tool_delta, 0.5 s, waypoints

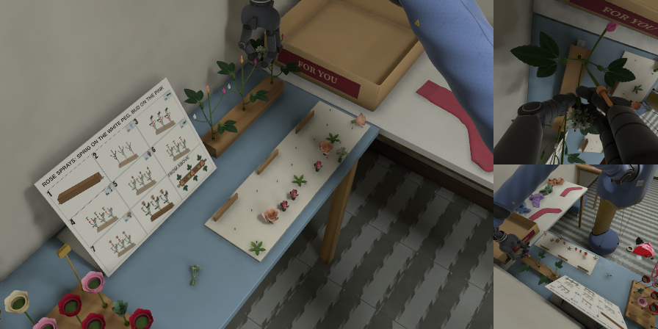R 36 1011 1178, 1 98 -18, 90 -8 -42, 0, tips 0 -10 176, 15 9 178, -15 3 177. Base. Camera 1183, 0 78 62, 100 0 0

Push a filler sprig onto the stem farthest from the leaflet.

R497499500494509502501t500505499i500495499m500498500 B500500499
